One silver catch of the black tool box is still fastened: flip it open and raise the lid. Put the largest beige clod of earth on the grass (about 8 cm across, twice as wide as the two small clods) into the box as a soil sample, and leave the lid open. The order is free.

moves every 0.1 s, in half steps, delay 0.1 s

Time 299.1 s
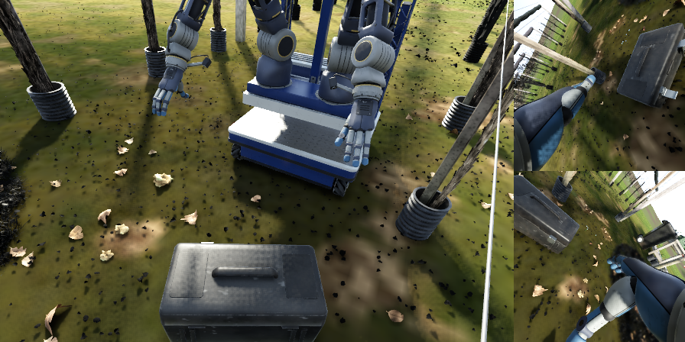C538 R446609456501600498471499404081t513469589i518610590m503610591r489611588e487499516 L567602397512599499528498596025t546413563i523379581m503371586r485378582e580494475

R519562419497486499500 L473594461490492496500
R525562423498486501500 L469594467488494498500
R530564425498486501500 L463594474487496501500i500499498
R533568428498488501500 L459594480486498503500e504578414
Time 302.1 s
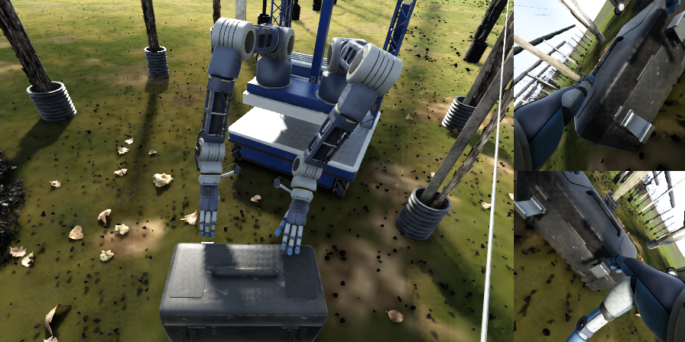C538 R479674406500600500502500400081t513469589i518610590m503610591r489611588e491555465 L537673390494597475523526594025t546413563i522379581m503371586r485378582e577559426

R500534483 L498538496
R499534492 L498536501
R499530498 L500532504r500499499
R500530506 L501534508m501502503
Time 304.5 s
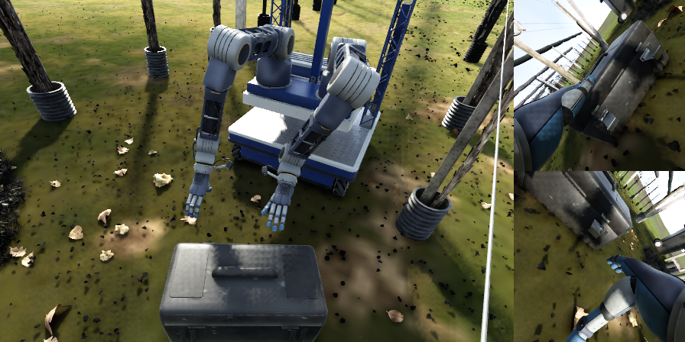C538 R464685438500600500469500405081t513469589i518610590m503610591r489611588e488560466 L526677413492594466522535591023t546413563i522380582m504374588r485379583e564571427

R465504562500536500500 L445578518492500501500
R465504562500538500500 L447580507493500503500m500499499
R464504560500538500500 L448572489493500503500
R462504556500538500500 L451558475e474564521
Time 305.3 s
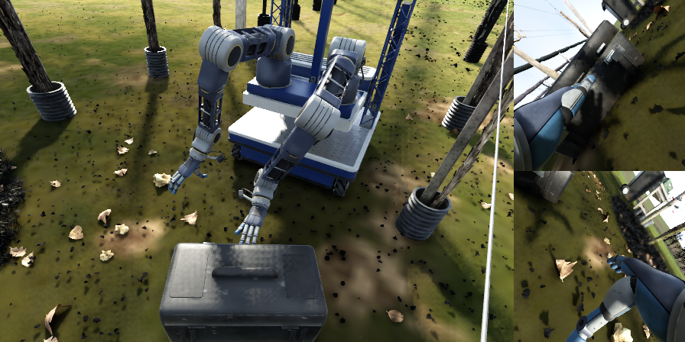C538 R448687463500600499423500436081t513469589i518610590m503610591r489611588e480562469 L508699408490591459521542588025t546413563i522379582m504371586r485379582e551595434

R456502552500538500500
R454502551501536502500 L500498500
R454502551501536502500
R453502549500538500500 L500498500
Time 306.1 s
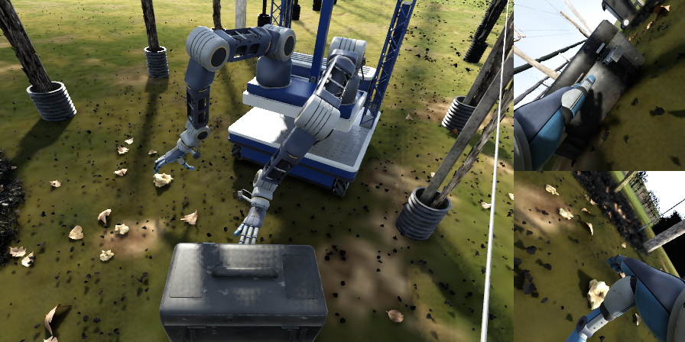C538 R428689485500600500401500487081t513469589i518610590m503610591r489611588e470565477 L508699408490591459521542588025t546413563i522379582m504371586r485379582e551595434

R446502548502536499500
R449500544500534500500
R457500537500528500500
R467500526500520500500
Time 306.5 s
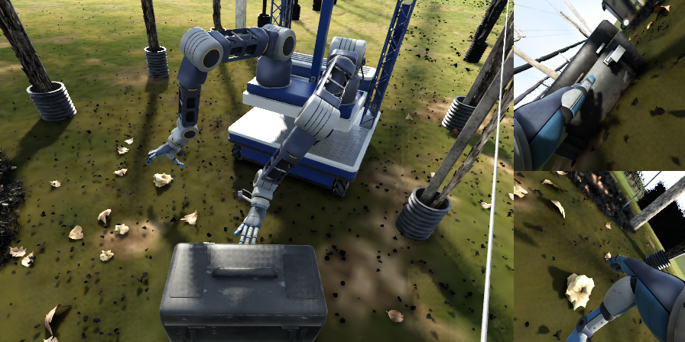C538 R417690495500600500401500512081t513469589i518610590m503610591r489611588e465567480 L508699408490591459521543588025t546413563i522379582m504371586r485379582e551595434

R482500514501510502500
R493500505501504502500
hold
hold
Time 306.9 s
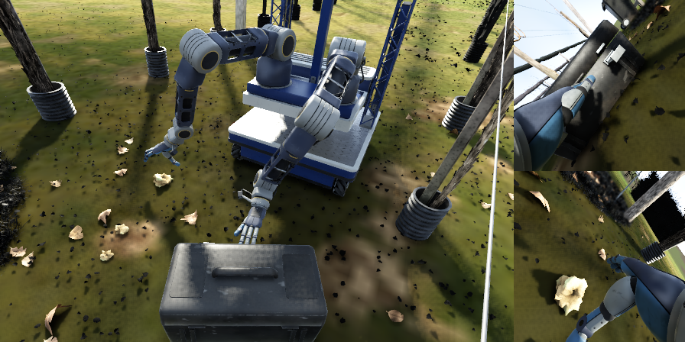C538 R414690497500600500401500517081t513469589i518610590m503610591r489611588e465568480 L508699408490591459521543588025t546413563i522379582m504371586r485379582e551595434

hold
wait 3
Rt500506506i500488509m500490509r500490508 L501498487
Rt500512509i500487509m500488509r500488509 L500496474
Ri500493505m500489508r500490508 L500492472
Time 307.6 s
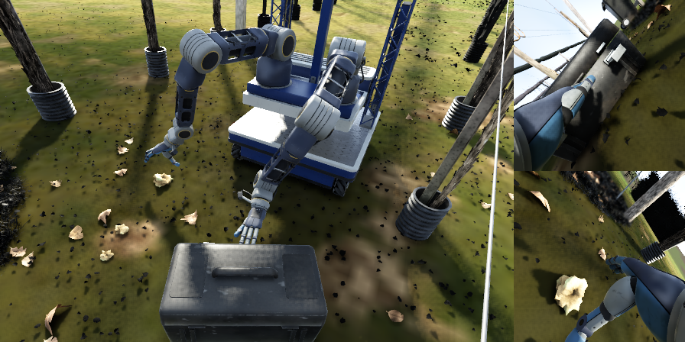C538 R414690497500600500401500517081t513474594i518601597m503603598r489603594e465568480 L508699405490591459521542588025t546413563i522379582m504371586r485379582e552595434

Ri500497502m500497502 L500486478
Ri500495502m500498500 L501480487
Rt500494496i500498502m500499501 L501474491
Rt500498499m500499501 L500468494m499498497
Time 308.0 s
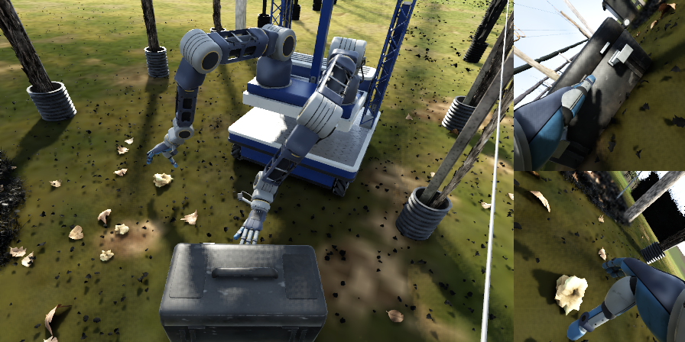C538 R414690497500600500401500517081t513479597i517596600m503598600r489598598e465568480 L508696402490591459521542588023t546413563i522379582m505375590r485379582e552591433

Rt500501501 L500460494
L500450489r500497497
Rt500504502i500499500 L499442487502500499500m498494494r500497496e513448488
Rt500502501 L500434485504500498500r500497496e519438488
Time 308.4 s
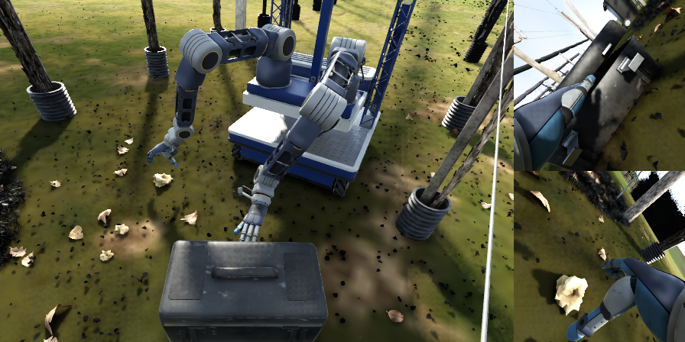C538 R414690497500600500401500517081t513481599i517597600m503598601r489598598e465568480 L508687401490591460522542588024t546413563i522379582m504374588r485380583e554583431

Re500498500 L501424482506500498500m499495494r500497497e520426490
Re503504497 L500416474507500497500r500499499
R503500501 L502414469510500498500
L503410460510500498500
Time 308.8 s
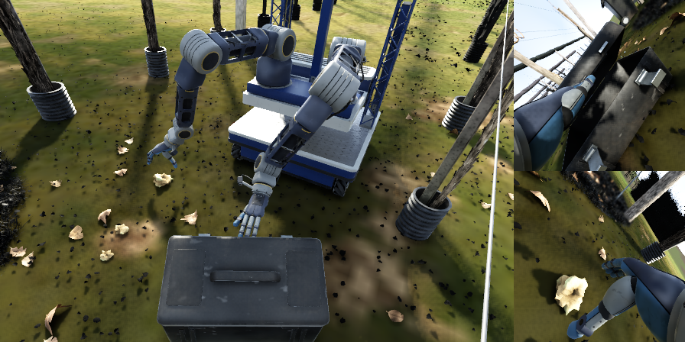C538 R415690497500600500401500517081t513482599i517597600m503598601r489598598e466568480 L508671396491593465522536591025t546413563i522379582m503372586r485378581e558565429

L503416454512500497500
L502422445512500497500r500500501e525426509
L502426441512500497500e522438511
L503436438512500497500e515450511
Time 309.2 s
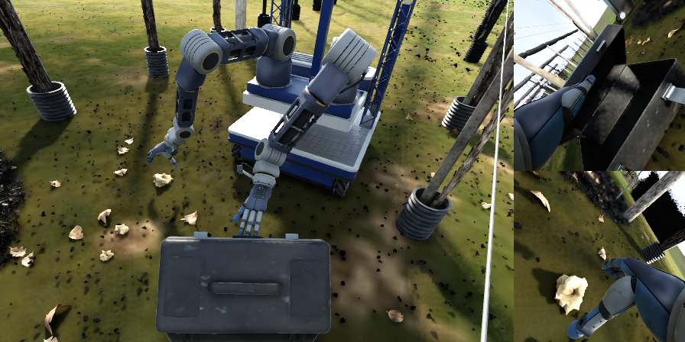C538 R415690497500600500401500517081t513482599i517597600m503598601r489598598e466568480 L508655385494596474523527594025t546413563i522379582m503370584r485378581e564549431

R497502499 L503444438512500497500r500500499e507458512
R491520495 L503454438512500497500m500498498r500499498e500470511
R487538490500498500500 L504460440510500498500r500500499e493480509
R488552492 L503468443508500499500m500499500r500500501e488490507
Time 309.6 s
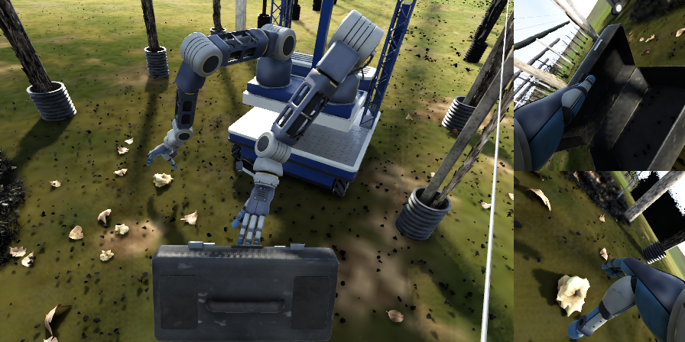C538 R413695496500600500401500516081t513482599i517597600m503598601r489598598e465573480 L509644372496598482523518596026t546413563i522379582m503368582r485378581e564542434

R494558496 L502474447507500497500m500501501e483500505
R497554499 L501480450507500497500m500502502
R499546498 L502482452506500498500r500500499
R500540500 L502486456504500500500r500499498
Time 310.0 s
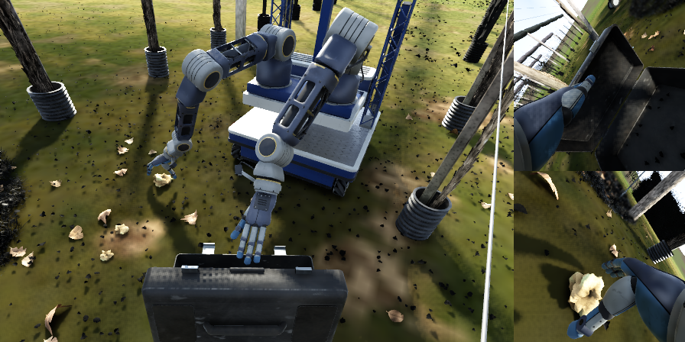C538 R412706495500600500401500516081t513482599i517597600m503598601r489598598e466585480 L509640361497599488524512596025t546413563i522379582m503372587r485378582e560542435

R500534500 L501488461504498500500m501499498r500501500
R500518500 L501494476m501499499r500501501
R500504500 Lm500498497
hold
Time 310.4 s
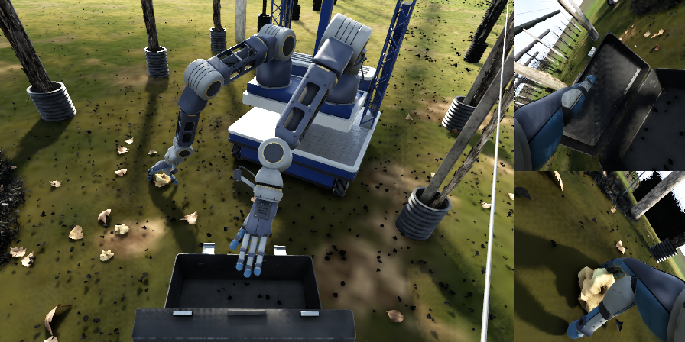C538 R412711495500600500401500516081t513482599i517597600m503598601r489598598e466590481 L509639355497599490523510597024t546413563i522379582m504372587r485379582e558544434

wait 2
Lm500498497
L503496501
hold
Lm500498497
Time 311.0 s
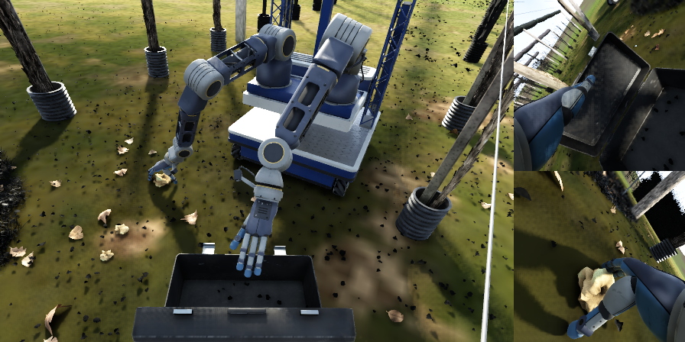C538 R412711495500600500401500516081t513482599i517597600m503598601r489598598e466590481 L510639355497599490523510597024t546413563i522379582m503373589r485379582e559544435

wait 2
Rt500509504i500489505m500488504r500486504 L522496506499500498500
Rt500511505 L548494511500500494500
Ri500489504m500489503 L571490515499500492500
Rt500509502i500492501m500491501r500489501 L586488519499500492500
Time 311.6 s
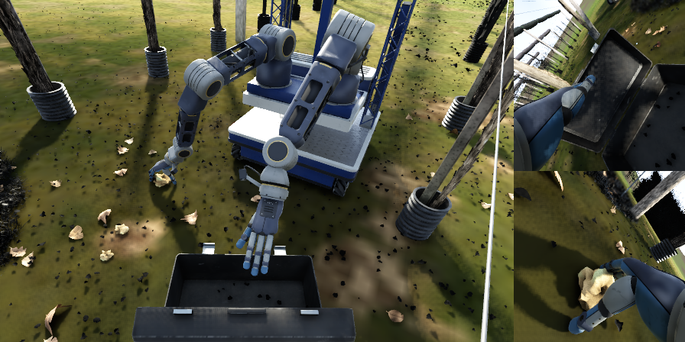C538 R412711495500600500401500516081t513490603i517587604m503589604r489586601e466590480 L516638357500599490523510597024t546413563i522379582m503373589r485379582e562539435

Rt500509501i500486501m500486501r500487500 L595488522501498491500e555462503
Ri500486500m500486501r500487500 L597488521500498489500e560466504
Rt500493498i500500501m500487500r500502500 L597488521500498489500e557468507
Rt499510502i500499500m501500500r501499500 L595488522500498489500e553468509
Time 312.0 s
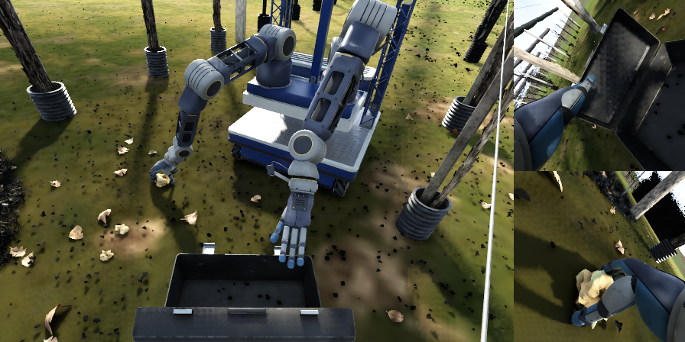C538 R412711495499600500401499516072t513493603i518576605m503579605r489576602e466590480 L537636361508599489523509597024t546413563i522379582m503373589r485379582e575531436

Rt499520502i500495500m500501500 L596488519500498489500
Rt500527502i500490500m500500501 L596488519501498491500
Rt500522502m500497501r500496500 L597488521501498491500
Ri499489501m501495501 L597488521500500489500
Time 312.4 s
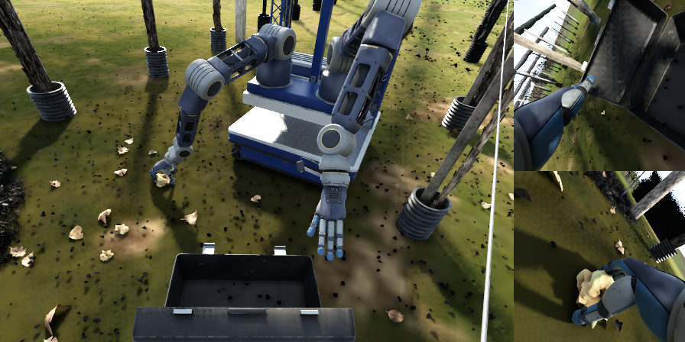C538 R412711495499600500401499516071t513496604i518578605m503581605r489579602e467590480 L555634364514598489522508597024t546413563i522379582m503373589r485379582e583526438

Rt499519501m501494500 L596486519500500489500
L596486519500498489500e553482519
L590488520498498490500e551486518
R500498500 L583490518499498492500e544486517
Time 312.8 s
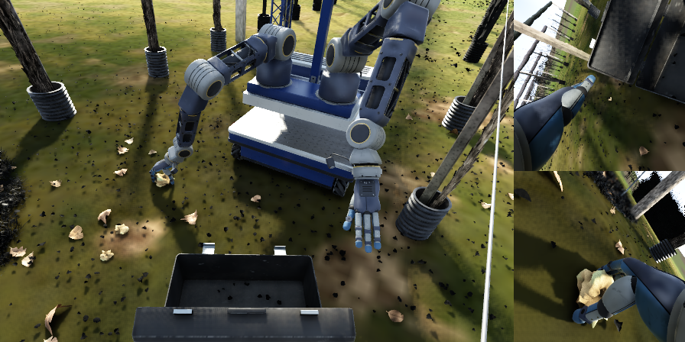C538 R412711495499600500401499516070t513496604i518577606m503581605r489579602e467590480 L579631369523597489522506597024t546413563i522379582m503373589r485379582e598521443

R501482502 L566492514500498494500e531488513
R503464501 L548494511500500496500e522494511
R504448500 L526494507500500496500e511496506
R508442499 Le503498501
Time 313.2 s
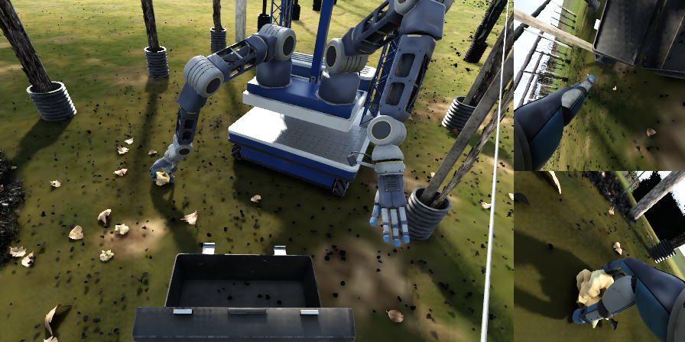C538 R413706495500600500401500516070t513497604i518577606m503581605r489579602e466583480 L592630371527596489522506597024t546413563i522379582m503373589r485379582e603519445

R512438493 L500498500
R518436486
R523436476
R527438470
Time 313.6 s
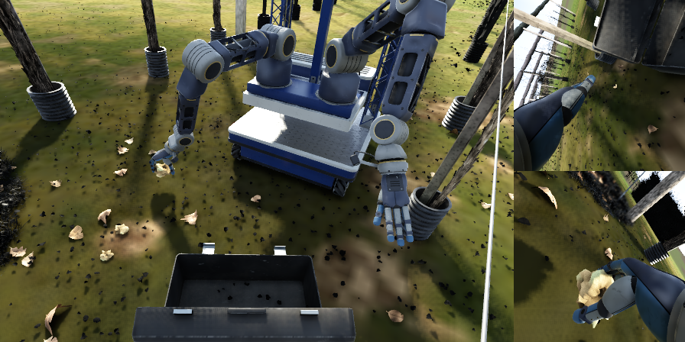C538 R416693493500600500401500516070t513497604i518577606m503581605r489579602e469570477 L592630372528595489522505597024t546413563i522379582m503373589r485379582e603519445

R527446472
R523456476
R514474486
hold
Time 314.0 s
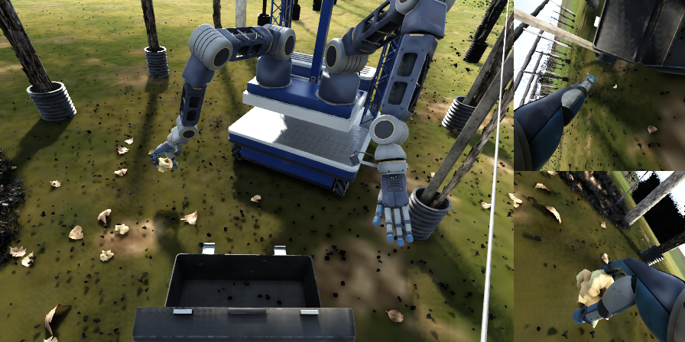C538 R421683487500600500401500516070t513497604i518577606m503581605r489579602e475561473 L592630371528595489522505597024t546413563i522379582m503373589r485379582e603519445

hold
hold
hold
R516494485501492502500
R530490468501484502500
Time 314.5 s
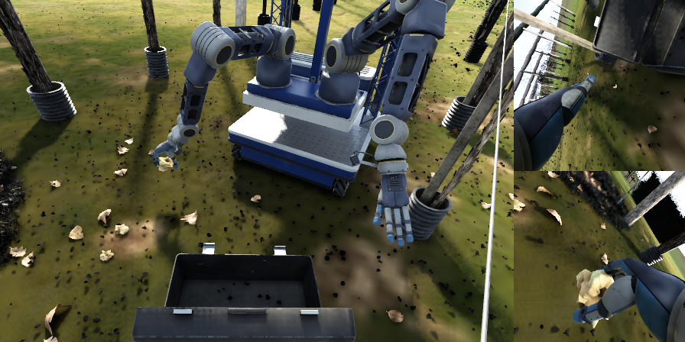C538 R421683487500600500401500515070t513497604i518577606m503581605r489579602e475561473 L592630371528595489522505597024t546413563i522379582m503373589r485379582e603519445

R543488452502476504500
R553486444502470506500
R562482436502466506500t498519501r502494501
R565482432502464506500
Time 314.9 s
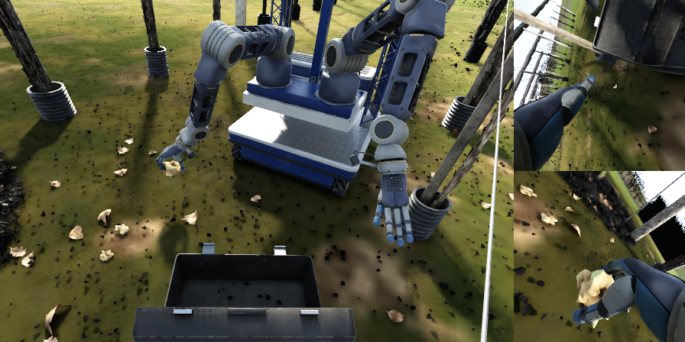C538 R433680474496600502400496493070t513497604i518577606m503581605r489579602e486558467 L592630371528595489522505597024t546413563i522379582m503373589r485379582e603519445

R567482432502464506500
R567482432503464507500r501496500
R565482432503462507500e575492476
R565482432504462505500
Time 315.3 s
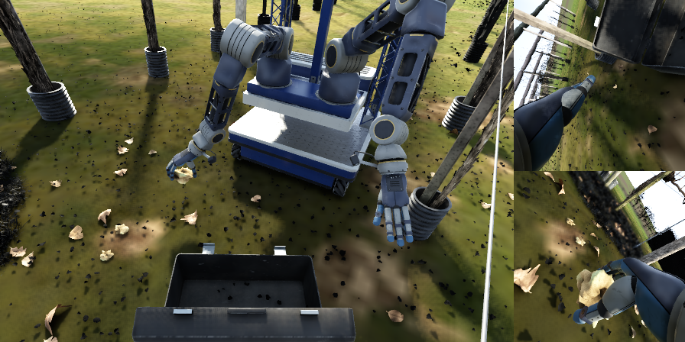C538 R447676459490599502407492465070t513497604i518577606m503581605r490579602e501556461 L592630371528595489522505597024t546413563i522379582m503373589r485379582e603519445

R565482431502464506500
R567482432502464506500
R567482432502464506500
R565482432502464506500
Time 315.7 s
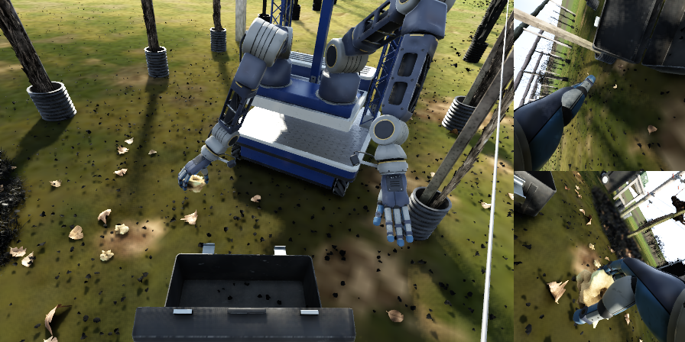C538 R462673444486599501420489441070t512497604i518577606m503581605r490579602e515553459 L592630371528595489522505597024t546413563i522379582m503373589r485379582e603519445

R565484432503464507500t500519501i498489500
R565486432503462507500
R565488432502462506500
R565488431502464506500
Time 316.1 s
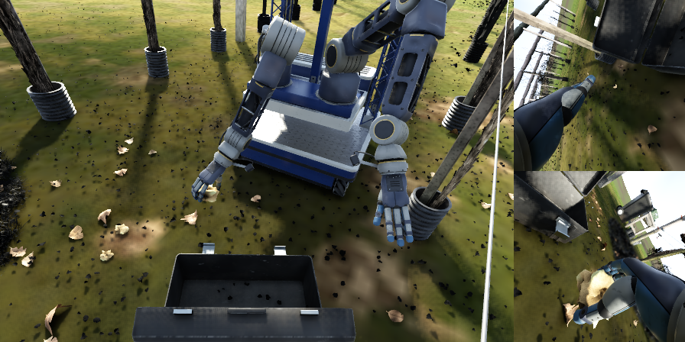C538 R475670429481598499440487421070t513497604i518577606m503581605r490579602e526551458 L592630371528595489522505597024t546413563i522379582m503373589r485379582e603519445

R567490432502464506500
R565492432502464506500
R565496432502464506500
R565498432502464506500
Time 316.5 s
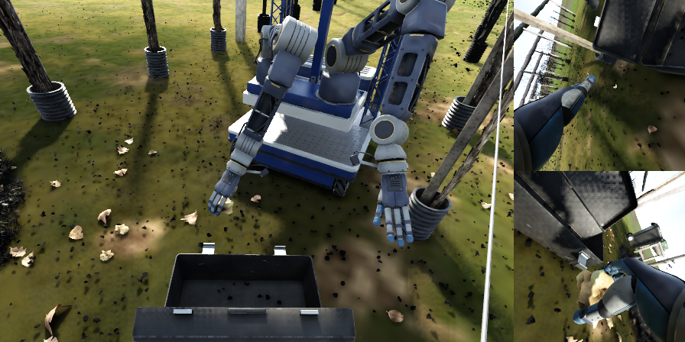C538 R489669414477597495464487408070t513497604i518577606m503581605r490579602e534552459 L592630371528595489522505597024t546413563i522379582m503373589r485379582e603519445

R566498434502464506500
R565496432502464506500t501519501r500495500
R565498432505462507500
R564498433503462507500
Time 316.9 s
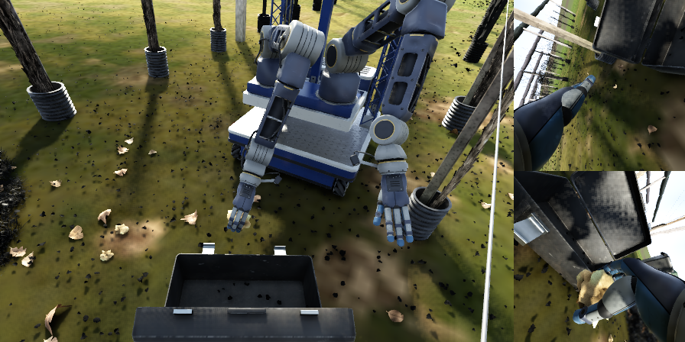C538 R504669399474596491492489401070t514497604i518577606m503581605r489578602e537554459 L592630371528595489522505597024t546413563i522379582m503373589r485379582e603519445

R564498435502464506500
R566496434502464506500
R565496432502464506500
R565498432502464506500
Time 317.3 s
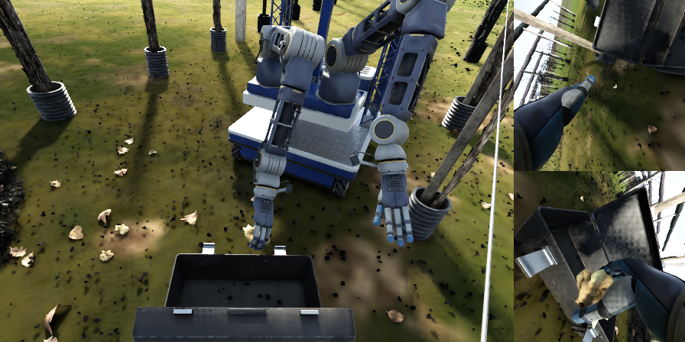C538 R518669384473595486519492402070t514497604i518577606m503581605r489578602e537558458 L592630371528595489522505597024t546413563i522379582m503373589r485379582e603519445

R564504433502464506500
R561512437502464506500t498519501
R552534447502470504500
R538558461501478502500
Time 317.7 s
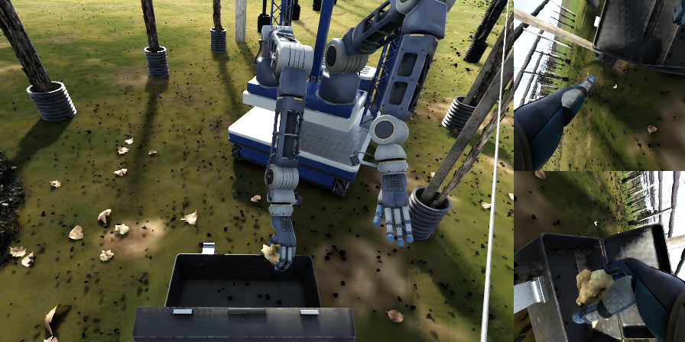C538 R531673370473594482544495410070t514497604i518577606m503581605r489578602e530569456 L592630371528595489522505597024t546413563i522379582m503373589r485379582e603519445

R521574478500488500500
R507576491500496500500
R502574499
R503568501
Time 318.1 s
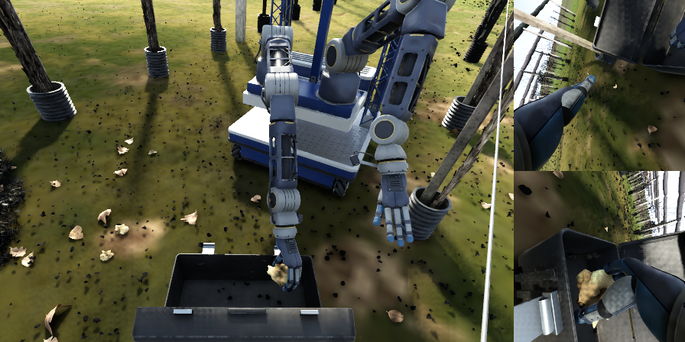C538 R533688367473594481548496413070t513497604i518577606m503581605r489578602e527585456 L592630371528595489522505597024t546413563i522379582m503373589r485379582e603519445

R502556499
R500542500
R500534500
R501530502
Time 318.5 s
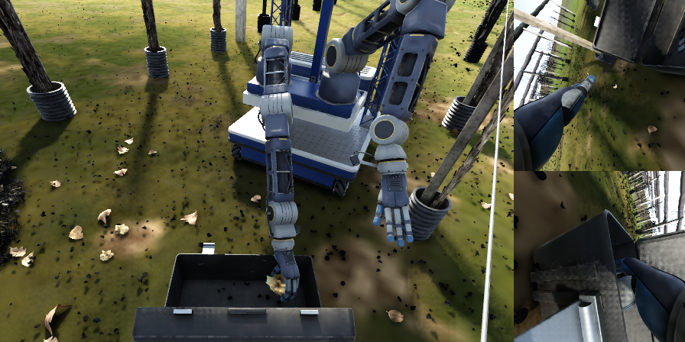C538 R534700367473594481548496413070t513497604i518577606m503581605r489578602e525607462 L592630371528595489522505597024t546413563i522379582m503373589r485379582e603519445

R498518501
hold
hold
R501496502
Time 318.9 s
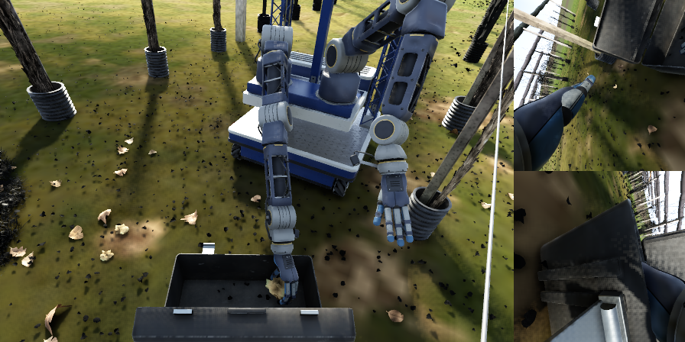C538 R533703367473594481548496413070t513497604i518577606m503581605r489578602e526613464 L592630371528595489522505597024t546413563i522379582m503373589r485379582e603519445

hold
hold
R500498500t498514501i499492500m501496500r501496500
Rt499505501i500497500m500499500r500499500
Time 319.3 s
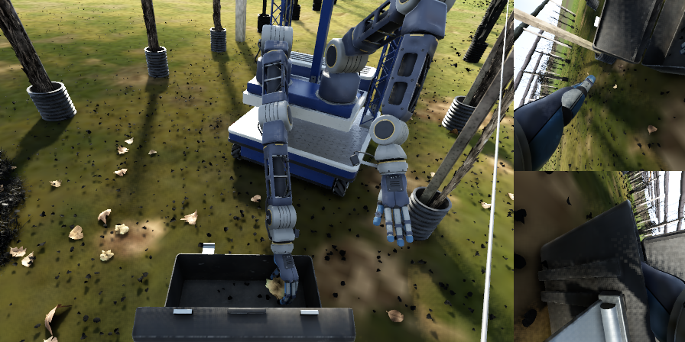C538 R533703367473594481548496413070t513496604i518577605m503581605r489579602e525612464 L592630371528595489522505597024t546413563i522379582m503373589r485379582e603519445

Rt500499500i500501500m500501500r500501500
Rt500497500i500503500m500503500r500503500
Rt500496500i500505500m500505500r500505500
Rt500490497i500513497m500512498r500512499
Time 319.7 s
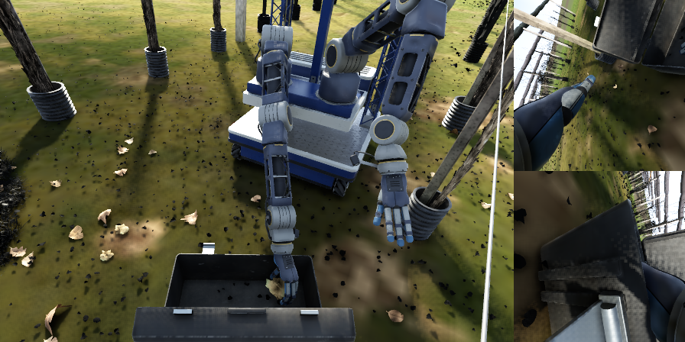C538 R533703367473594481548496413076t513493604i518580605m503584605r489581602e525613464 L592630371528595489522505597024t546413563i522379582m503373589r485379582e603519445

Rt500493497m500509498
Rt500497498m501505499r501508499
R503494501
R504476500t501499500r500501500
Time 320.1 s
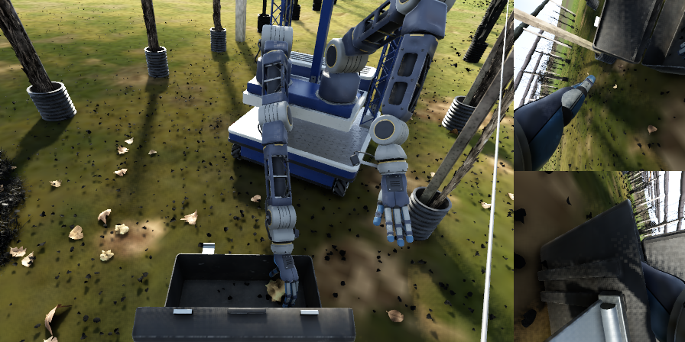C538 R533703367473594481548496413081t513487602i518592602m504593603r490593601e525612464 L592630371528595489522505597024t546413563i522379582m503373589r485379582e603519445

R503454501t501499500m500499500
R496440502
R496436502t499500500
R498424501
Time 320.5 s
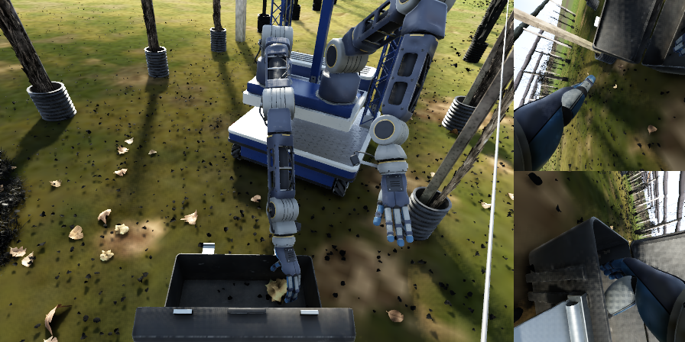C538 R533693367473594480548496413081t514486602i518592602m504593603r489593601e526598459 L592630371528595489522505597024t546413563i522379582m503373589r485379582e603519445

R501412502
R500402506
R497400514
R492406533
